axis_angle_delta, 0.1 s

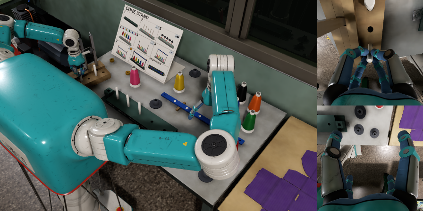R 378 -417 341, -1 0 -100, -72 -69 1, 126, tips 0 -73 123, 72 0 123, 0 72 123, -72 0 123. L 406 373 94, 1 1 -100, 49 -87 0, 9, tips 0 11 123, 13 0 123, 0 -11 124, -11 0 124. Base. Camera -266 -723 1116, 53 44 -72, 63 -77 -1

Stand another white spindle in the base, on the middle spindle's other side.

right position: 0.0 0.0 0.0; index: 0.0 0.0 0.0; middle: 0.0 0.0 0.0; ring: 0.0 0.0 0.0
left position: 0.0 0.0 0.0; gripper: 0.9; thumb: 0.0 0.1 0.0; index: -0.5 0.0 0.0; middle: 0.0 0.1 -0.1; ring: 0.1 0.0 -0.1
